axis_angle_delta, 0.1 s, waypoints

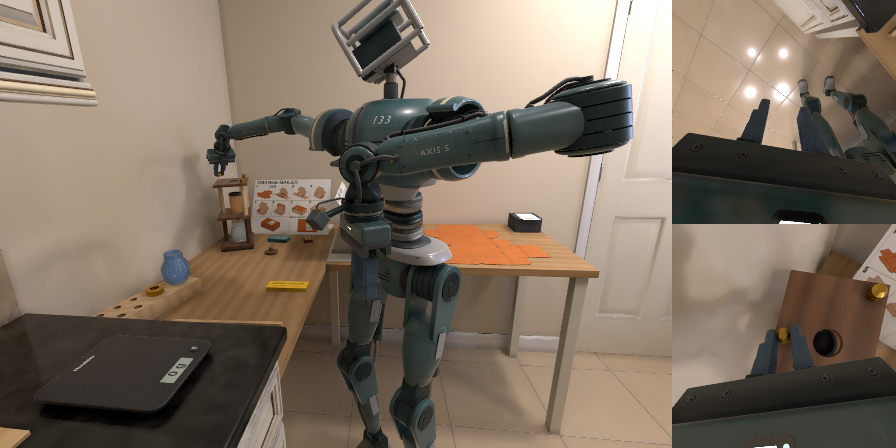R 213 -881 350, 0 -58 -81, -100 1 -1, 18. L 370 272 271, -1 0 -100, -35 -94 0, 37. Base. Camera 727 672 536, -58 -77 -28, -79 61 -3

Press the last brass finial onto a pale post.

right position: 0.0 -0.7 -1.2; rotation: 0.13 -0.46 0.88 0.7; gripper: 0.0
left position: 0.0 0.1 0.0; rotation: -0.33 -0.15 0.93 0.5
base: 0.0 0.0 0.0
